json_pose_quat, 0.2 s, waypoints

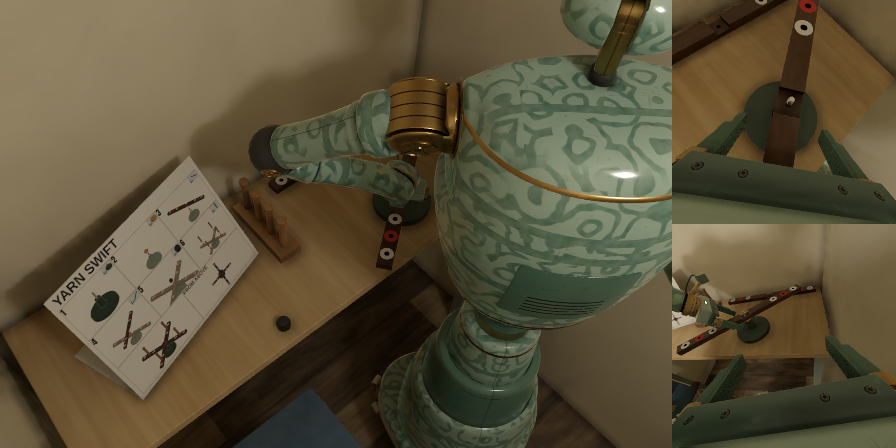R 290 -106 224, 50 71 -49, 82 -57 0, 110. L 294 225 93, 57 -11 -81, -17 -99 1, 100. Base. Camera -690 325 1261, 60 4 -80, 7 -100 0
{"right": {"position": [0.290, -0.106, 0.224], "rotation": [0.233, -0.766, -0.399, -0.445], "gripper": 0.110}, "left": {"position": [0.294, 0.225, 0.093], "rotation": [0.033, 0.949, -0.080, 0.305], "gripper": 0.100}, "base": [0.000, 0.000, 0.000]}

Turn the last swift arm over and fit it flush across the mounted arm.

{"right": {"position": [0.289, -0.106, 0.224]}, "left": {"position": [0.291, 0.227, 0.107]}}
